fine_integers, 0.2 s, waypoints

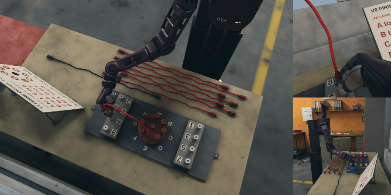R 490 -419 101, 64 54 -55, 69 -72 9, 4, tips 14 27 104, 13 50 105, 5 38 53, -8 36 48, -18 35 43. Base. Camera 854 -160 1178, -40 -10 -91, -22 98 -1
48977,-41898,10065,-23433,-10044,-13146,425,1357,2721,10414,1340,5034,10538,545,3777,5322,-821,3570,4761,-1832,3480,4321,0,0,0

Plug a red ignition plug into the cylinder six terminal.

48944,-41817,9714,-23440,-10040,-13126,0,1707,5970,8664,1990,1834,8688,541,3777,5311,-827,3583,4746,-1806,3483,4315,0,13,3
